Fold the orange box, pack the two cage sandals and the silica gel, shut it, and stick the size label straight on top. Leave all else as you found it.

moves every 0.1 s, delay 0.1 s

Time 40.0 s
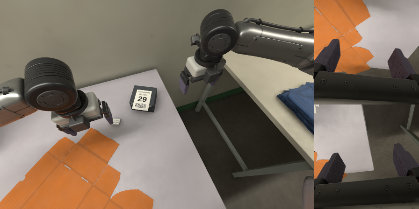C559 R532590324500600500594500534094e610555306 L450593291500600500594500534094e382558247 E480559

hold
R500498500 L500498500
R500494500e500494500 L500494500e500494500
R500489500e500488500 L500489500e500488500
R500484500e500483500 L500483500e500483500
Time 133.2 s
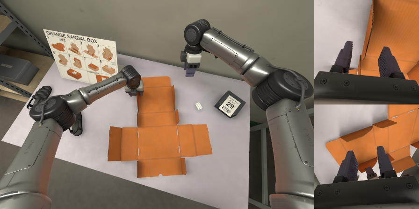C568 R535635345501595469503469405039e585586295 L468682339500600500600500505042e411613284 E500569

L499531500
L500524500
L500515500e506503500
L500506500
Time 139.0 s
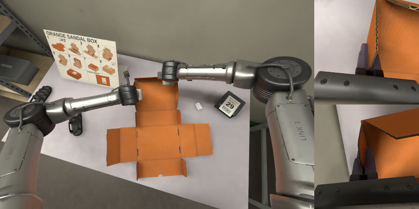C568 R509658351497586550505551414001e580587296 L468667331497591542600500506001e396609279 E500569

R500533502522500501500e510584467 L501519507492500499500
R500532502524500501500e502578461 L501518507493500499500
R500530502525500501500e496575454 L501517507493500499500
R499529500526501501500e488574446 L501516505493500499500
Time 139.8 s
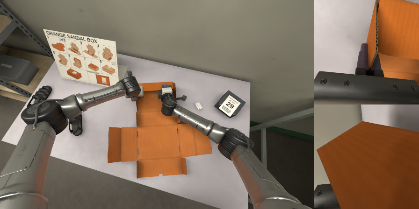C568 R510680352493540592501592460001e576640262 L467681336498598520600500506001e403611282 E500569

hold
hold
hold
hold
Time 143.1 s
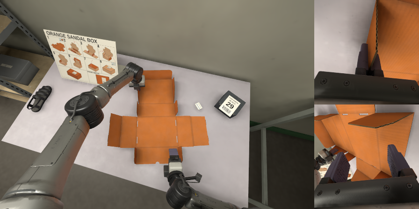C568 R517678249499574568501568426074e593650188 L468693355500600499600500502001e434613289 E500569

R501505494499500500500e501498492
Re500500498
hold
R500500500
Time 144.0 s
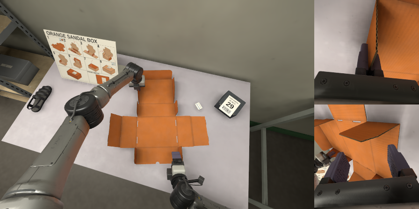C568 R523681249499574567501567426074e598646182 L468693355500600499600500502001e434613289 E500569

R516502502e509491490
R509499506e504496497
R503497510499499500500
R500494513497499500500
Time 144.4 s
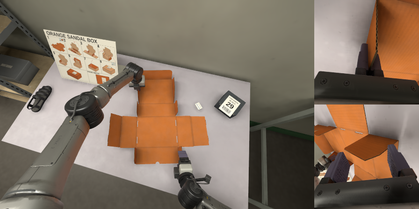C568 R528682250499574567501567426074e600644180 L468693355500600499600500502001e434613289 E500569

R499490513496500499500
R499487516495501499500
R498486519493500500500
R499487522493500500500
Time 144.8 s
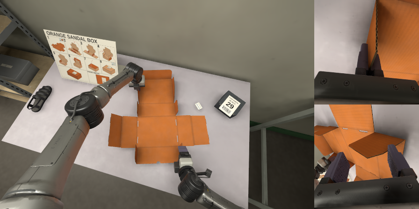C568 R528677256499579561501561421075e597648187 L468693355500600499600500503001e434613289 E500569

R499489524493500500500e490511528
R499492526493500500500e489511530
R498495527493500500500e488510530
R498498527493500500500e488508529
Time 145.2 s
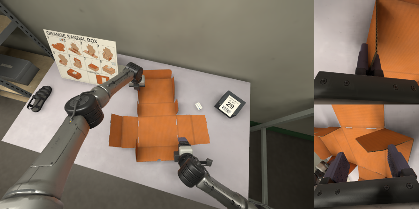C568 R528673265499585553502553415074e594651195 L468693355500600499600500503001e434613289 E500569

R498501527493500500500e488506528
R499505527493500500500e489505527
R499508526493500500500e489504526
R499511525493500500500e490503524
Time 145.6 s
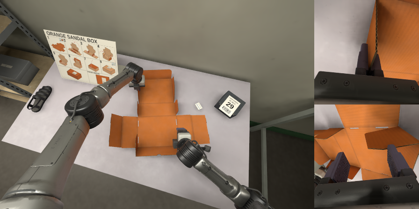C568 R527673277499591542502542409073e587655210 L468693355500600499600500503001e434613289 E500569

R499514523494500500500 L501501499501502500500
R499514516496500500500 L500497498502502500500
R499511506498500499500 L500491497503502500500
R500508499 L499487496499501500500
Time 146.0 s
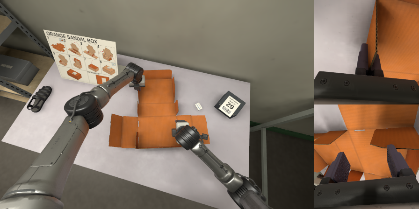C568 R526676286499594534502534406073e584656217 L468692355500600501600500503001e430613289 E500569

L498486496493501500500
L499486496488500500500
L500487493485500500500
L501490485483501500500
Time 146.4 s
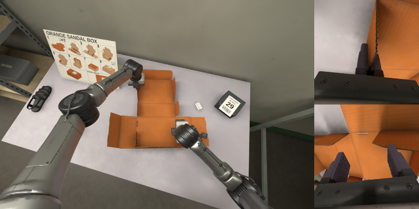C568 R526677286500594534502534406074e584655217 L468686354500600491600500503001e433610291 E500569

L502493478482501499500
L503495474482502499500
L503496471484503499500
L502498472487502499500
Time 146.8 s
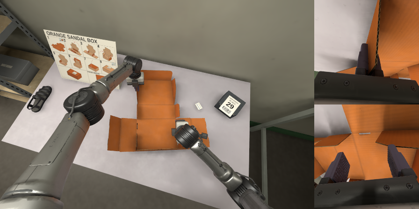C568 R526677286500594534502534406074e584656217 L468683346500595469600500503001e435610291 E500569

R499501500 L499500474490500499500
L500500477493500500500
L500501479495501500500e485503497
R500503500495500500500 L500502484
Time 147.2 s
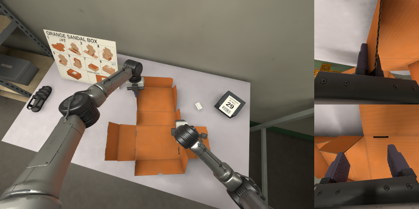C568 R526677286500594534502534406074e584656217 L468683336501591459600501504002e427613289 E500569

R500505501488500500500e498499515 L500501491
R500506502484500500500e497498522 L500500496497503499500
R501507503483500500500
R500508502484500500500
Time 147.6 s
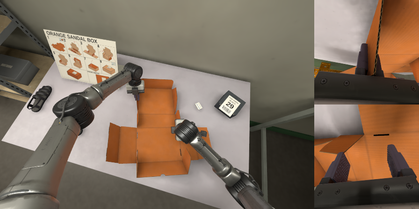C568 R526679286500598519502519402073e582655223 L468684333502591459600500504002e425613288 E500569

R499510501484500500500
R500508502488500500500
R500507501494499500486
R500508501
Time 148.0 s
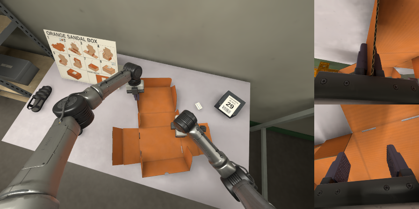C568 R526680286500600502501502400072e579655227 L468684333502591459600500506003e425613288 E500569

hold
hold
hold
hold
